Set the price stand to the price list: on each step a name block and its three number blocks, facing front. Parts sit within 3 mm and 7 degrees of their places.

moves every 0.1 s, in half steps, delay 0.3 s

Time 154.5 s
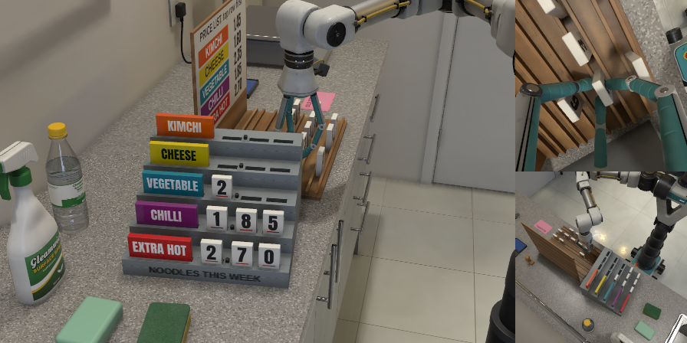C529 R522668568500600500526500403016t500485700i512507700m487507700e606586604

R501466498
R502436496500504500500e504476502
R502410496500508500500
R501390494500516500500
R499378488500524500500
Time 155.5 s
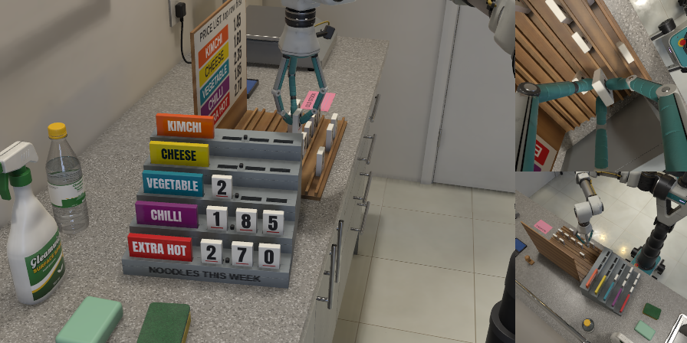C529 R521642566500600500509500400016t500485699i512507699m487508699e604577603

R479440432500546500500
R473454421498546499500
R472466414498544499500
R469478408498544499500e437468470
R467490402500544500500
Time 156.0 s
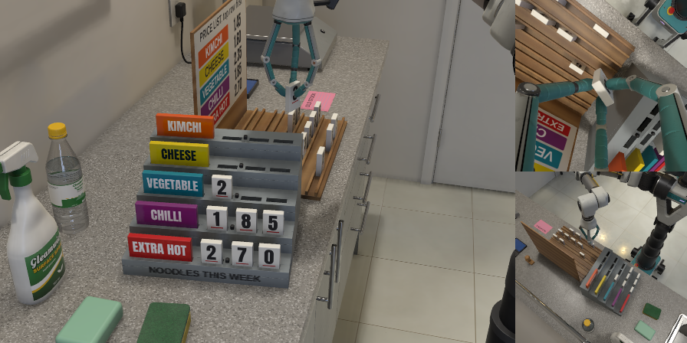C529 R517625555500600500476500403016t500485699i512507699m487508699e594569599

R466500400500546500500
R467510398500546500500
R468516400497546501500
R468524403497544501500
R470530408497544501500e440494458
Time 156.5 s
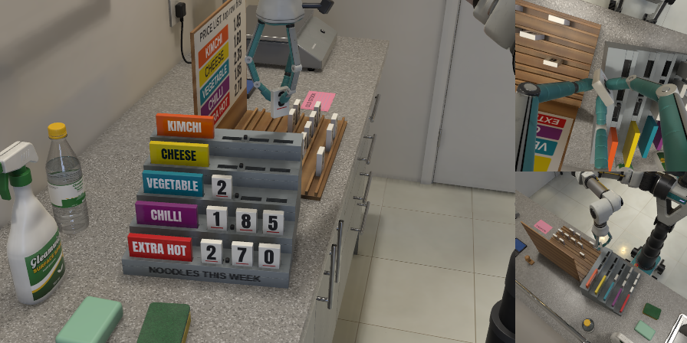C529 R510622535500600500445500417016t500485699i512507699m487508699e578563591

R471534416500544500500
R475536422500544500500
R478540430499542502500
R482548440499538502500
R485556448497534501500
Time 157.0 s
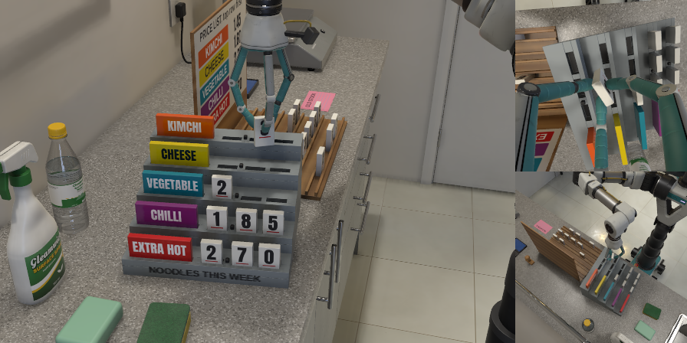C529 R502629516500600499420500440016t500485699i512507699m487508699e564561581

R489558462497524501500
R493550477499514502500
R499534488
hold
hold
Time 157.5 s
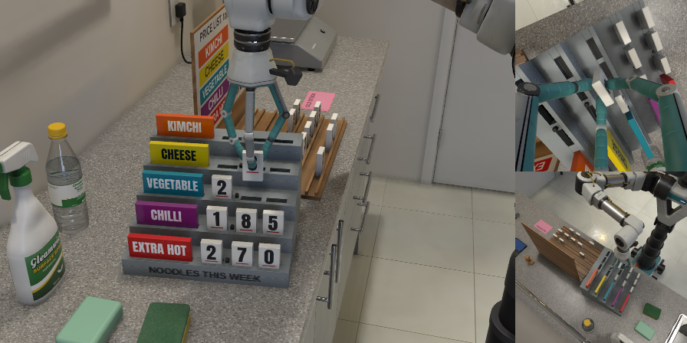C529 R498640505500600498408499462016t500485699i512507699m487508699e556565576

R501500498
hold
hold
R502504496e500500500
R502510496503502499500
R502514496
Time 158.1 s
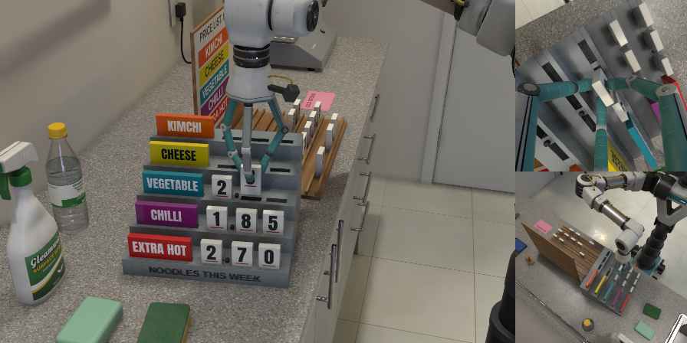C529 R498644504499600499407499463016t500485699i512507699m487508699e556567576

R502512496
R501510498
R501510498
R502512496
R502514496
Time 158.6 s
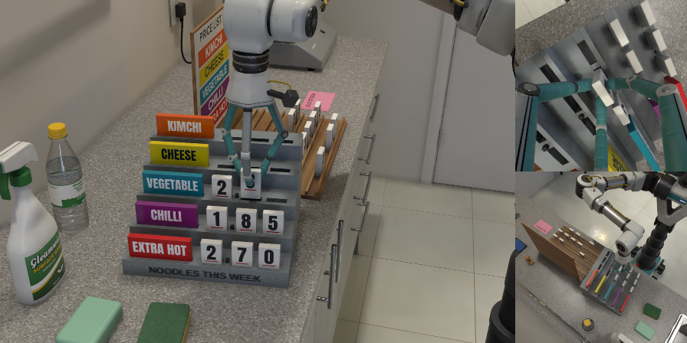C529 R498647504500600500407500464016t500485699i512507699m487508699e555567576

R502514496
R504510497
hold
R501500498
R501500498
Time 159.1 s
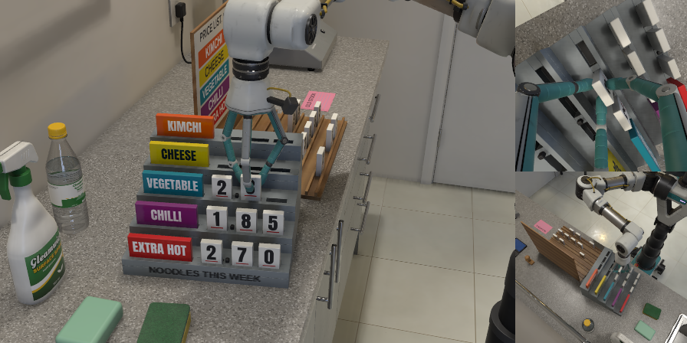C529 R498650504500600500407500464016t500485699i512507699m487508699e555569576

hold
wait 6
Rt500488500i511506500m489506500
Rt500489499i509505499m491505499
Rt500489500i509505499m490505499
Rt500497500i506504500m495503500
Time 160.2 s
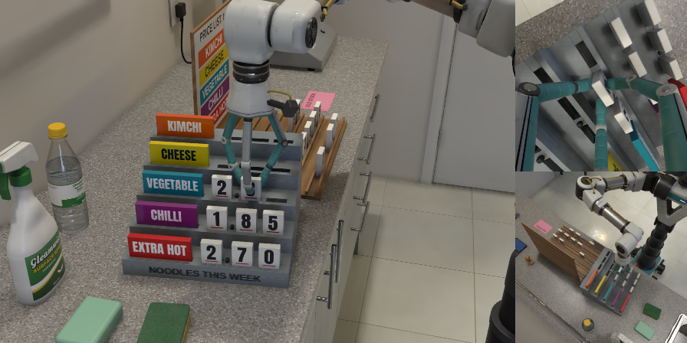C529 R498650504500600500407499464020t500482699i513507698m486509699e555569576

Rt500500501i503502501m498501501
hold
Ri499500501m501499501
hold
hold
hold
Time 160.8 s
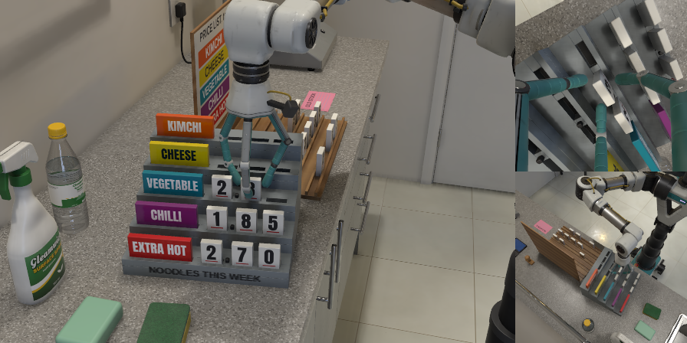C529 R498650504500600500407499464041t500473699i523514699m477513700e555569576

R502480496
R503458499500498500500
R506434512500490500500e518468509
R512424526500480500500
R517430543500470500500
R522444557500462500500
R526460572500458500500
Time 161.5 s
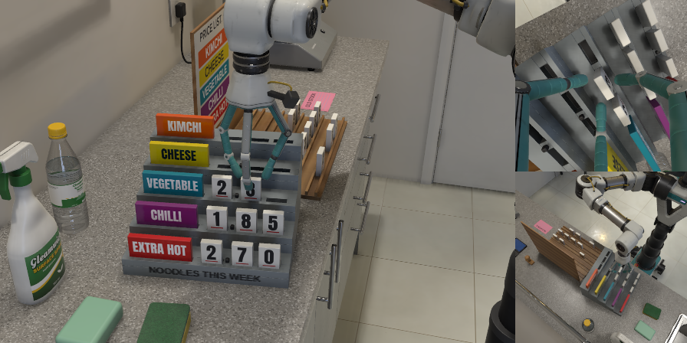C529 R498643505500600500408499461041t500473699i523514699m477513700e557565577

R529470583502456501500
R534480596503456499500e574512555
R537488604503454499500e581512554
R540496612501454498500
R542504617501456498500
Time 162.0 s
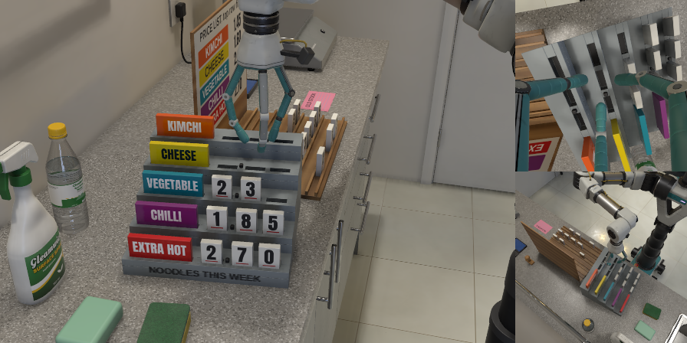C529 R503633520499600499423499436041t500473699i523514699m477513700e570564587

R542510622500458500500
R544516623502458501500
R542522622502458501500e593534537
R542526622503458499500e594528531
R543530620503458499500
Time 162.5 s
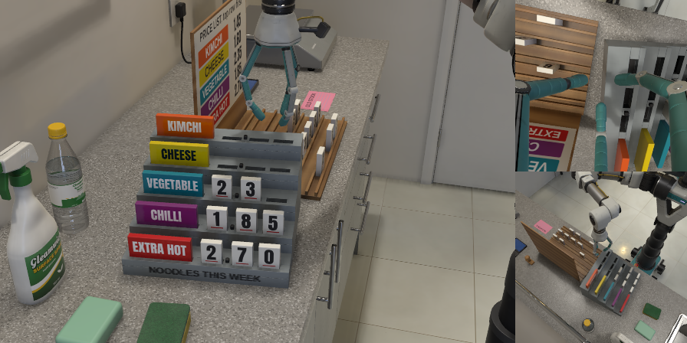C529 R512634546499600499449499414041t500473699i523514699m477513700e590571598

R543534620503460499500
R541536619503458499500
R541540619503458499500
R541542615502456501500
R540544612502456501500
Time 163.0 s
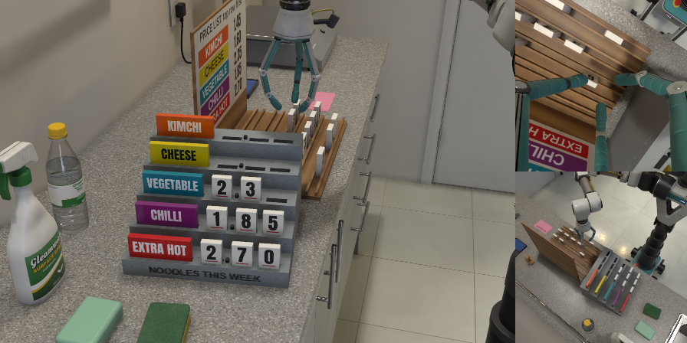C529 R521640573500600499478499403041t500473699i523514699m477513700e609577604

R538544607502458501500
R535546599502460501500
R531546588502466501500
R528544577502472501500
R521540554502482501500
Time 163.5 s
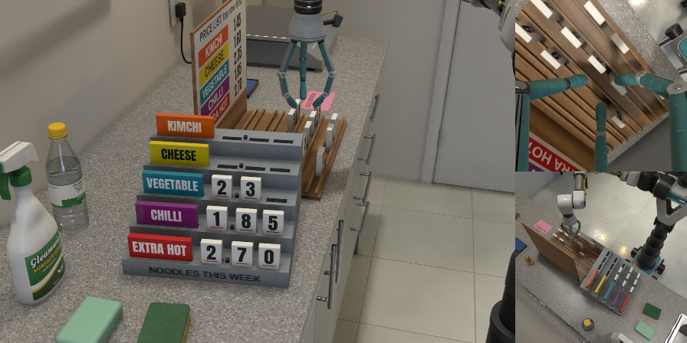C529 R529650598500600499510499400041t500473699i523514699m477513700e622583605

R512532530e510502502
R506520512e504500500
Re504498502
hold
hold
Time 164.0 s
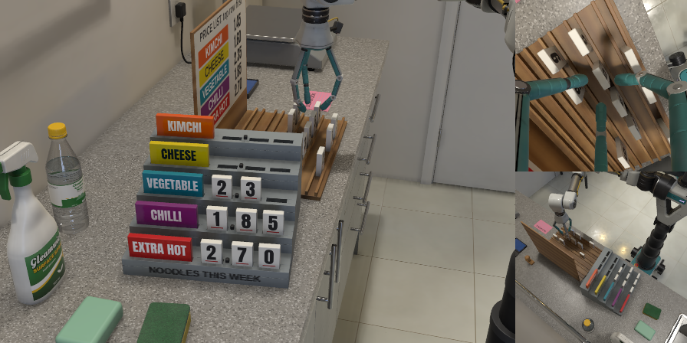C529 R534660612500600499526499403041t500473699i523514699m477513700e626584605

R502496496
hold
hold
hold
R502494496
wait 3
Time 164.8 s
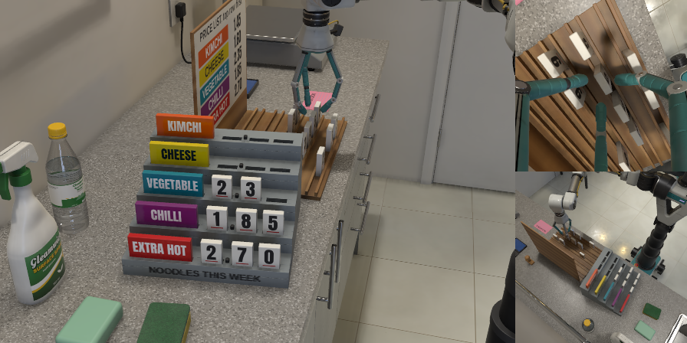C529 R534660612500600500525500403041t500473699i523514699m477513700e626584605

R502516496
R502534496
R502544496
R502540496
R501524498
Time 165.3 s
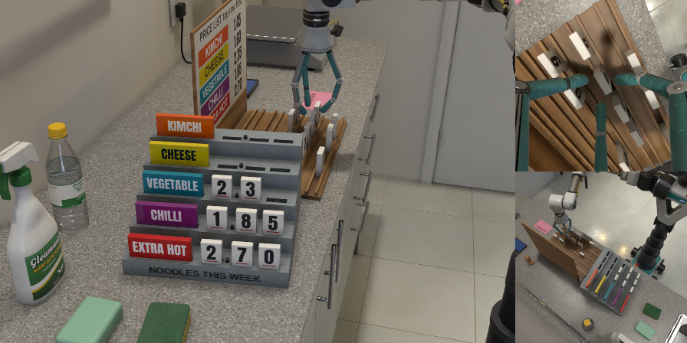C529 R534663612500600500525500403041t500473699i523514699m477513700e626585605

hold
hold
hold
Rt500511500i490494500m510494500
Ri489494500
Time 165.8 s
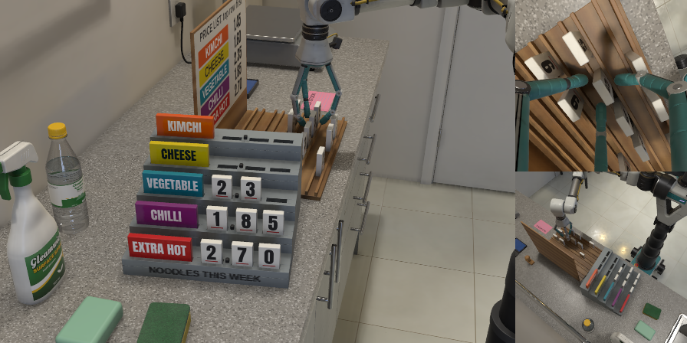C529 R534668612500600500525500403041t500473699i523514699m477513700e626586605

Ri491494500
hold
Ri497498500m501500500
Rt500501501i496498500
Rt500502501i495497500
Rt500503501i494497499m502500500
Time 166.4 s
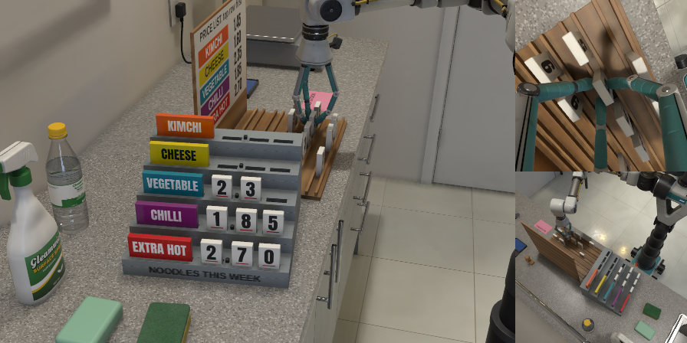C529 R534668612500600500525500403019t500484699i513507700m486508700e626586605

R502498496i493496497m503500499
Rt500503498i493496496
Rt500503497i493495496m504500499
Rt500502496i493495495m505500498
hold
hold
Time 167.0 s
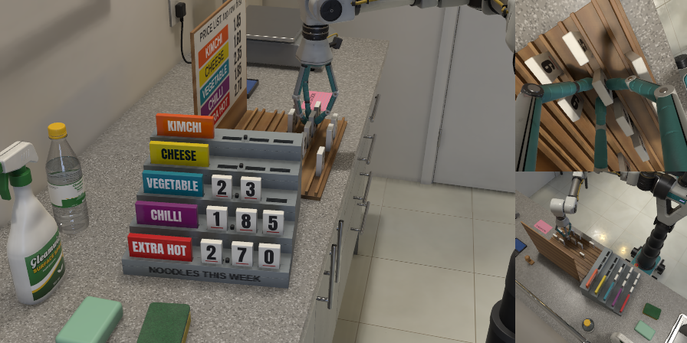C529 R534668612500600500525500403017t500485700i511507700m486508700e626586605

R502476496
R500454496501504498500
R498426490502512501500
R498410481500520500500
R497406470500530500500
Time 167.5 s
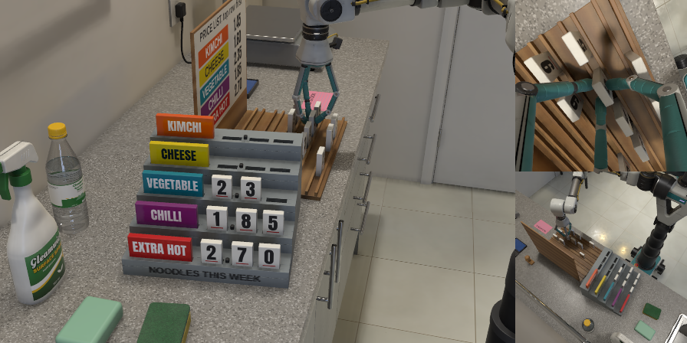C529 R534667612500600500525500403017t500485697i512507698m487507699e626585605

R495410460500538500500
R490420447501542498500
R487424434499542497500e477478498
R483428419498544499500e470476499
R481432405498544499500e468474498
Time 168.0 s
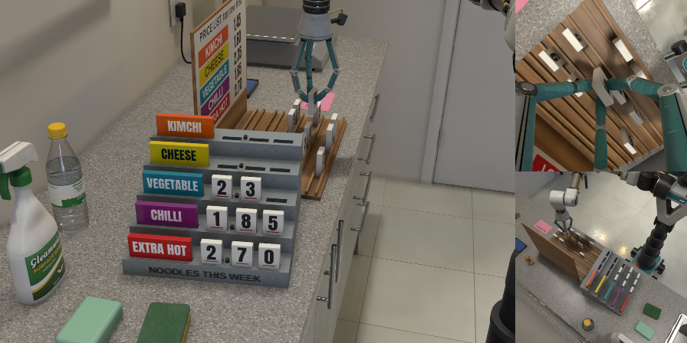C529 R533649607499600500506500400017t500485697i512506698m487507699e625582605

R480438393498544499500
R477442385498542499500
R475450380498540499500
R475454375498540499500
R476462373498540499500e435470487
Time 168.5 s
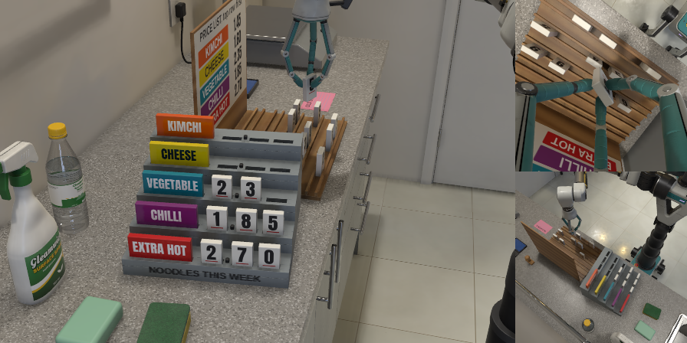C529 R528633585500600500470500405017t500485697i512506698m487507699e616577604

R475468371498538499500e434466484
R473476370500538500500e430464480
R473480370500538500500e427466476
R474486368498538499500e424470473
R474492368497538501500e422470468
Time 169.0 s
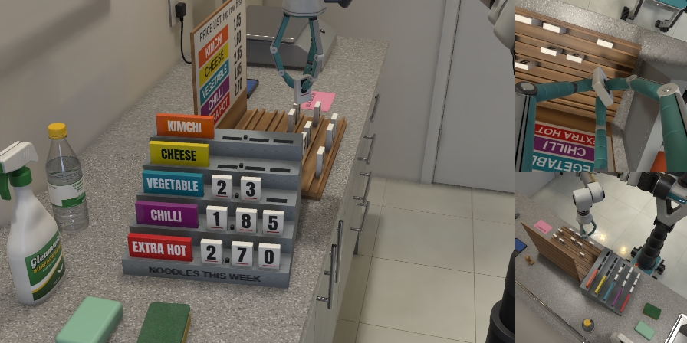C529 R522626561500600500446500416017t500485697i512506698m487507699e601569601

R474500368497540501500e420472462
R475508371497540501500e419476457
R476516373498542499500e418478452
R476524378498542499500
R478540383497540501500
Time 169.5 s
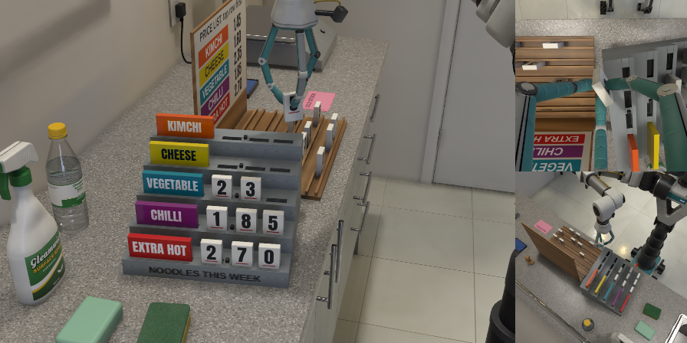C529 R516625533500600500424500435017t500485697i512506698m487507699e582562593

R480554393499532502500
R485566415499522502500
R489568439499514502500
R495560464
R500544482
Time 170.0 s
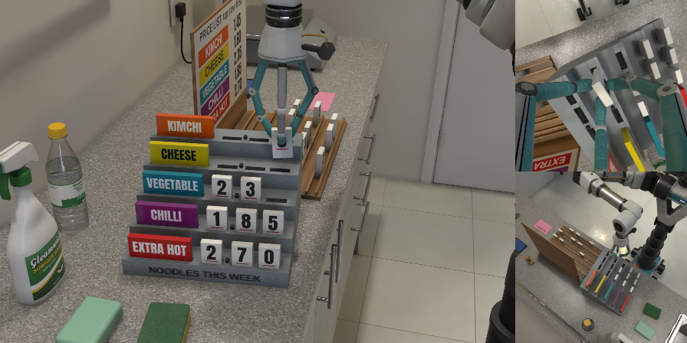C529 R511633508500600499409500459017t500485697i512506698m487507699e564561581

R502526492
hold
hold
hold
hold
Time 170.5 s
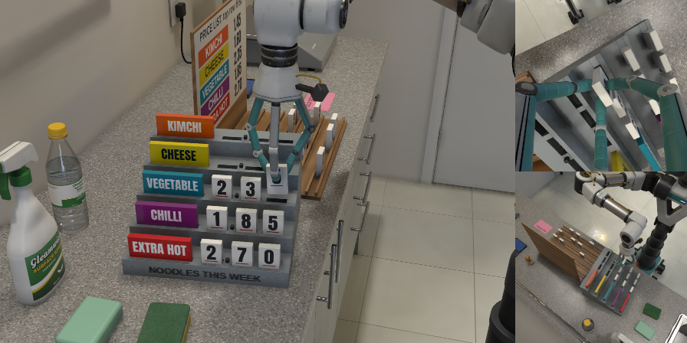C529 R509644502500600499407499463017t500485697i512506698m487507699e560565579

R502500496501500503500
R502502496504498506500
R502504496e504494502
R502506496505498504500e502496501
R502506496
R504508497
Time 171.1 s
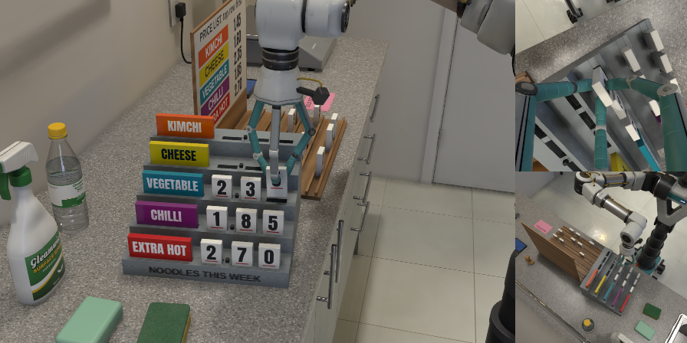C529 R509644502498600500408498462017t500485697i512506698m487507699e560565579

R501506498
R502506496
R502506496
R502508496
R501510498
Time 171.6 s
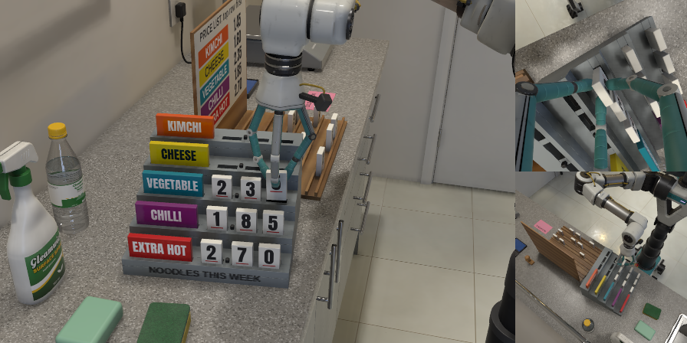C529 R509646502496600501408497461017t500485697i512506698m487507699e559565579

R501514498
R501512498
R502510496
R502506496
hold
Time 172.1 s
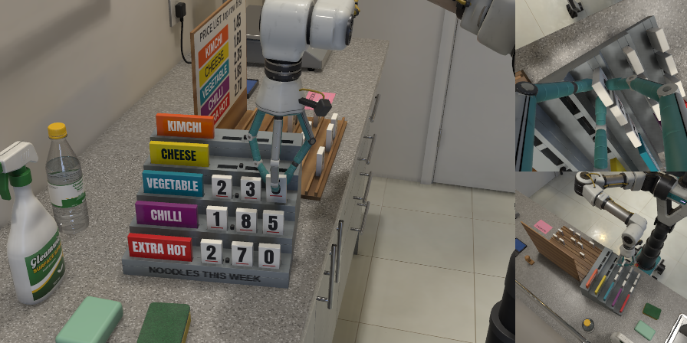C529 R509649502496600501408497461017t500485697i512506698m487507699e559567579

hold
hold
hold
hold
R503500499
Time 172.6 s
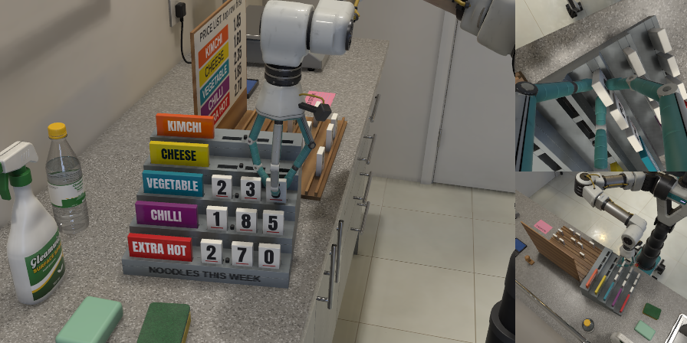C529 R509650502496600501408497461016t500485697i512506698m487507699e559567579

hold
hold
hold
Rt500492500i511506500m489506500
Rt500488500i509505499m490506499
Rt500488500i509505498m490506499
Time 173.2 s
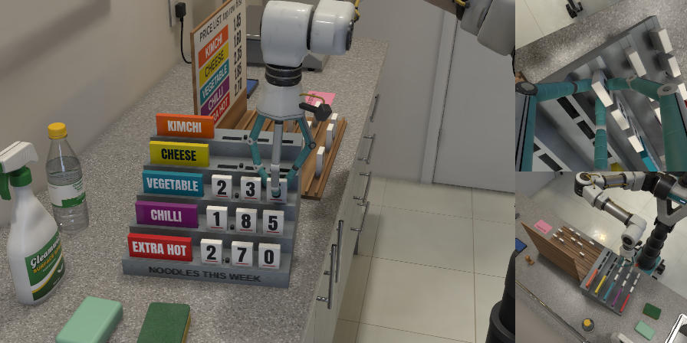C529 R509650502496600501408497461017t500484697i512506698m487507698e559568579

Rt500496501i507505501m495503501
R502498496i504503502m499501501
Rt500502502i501501503
Rm502499500
Rm501499501
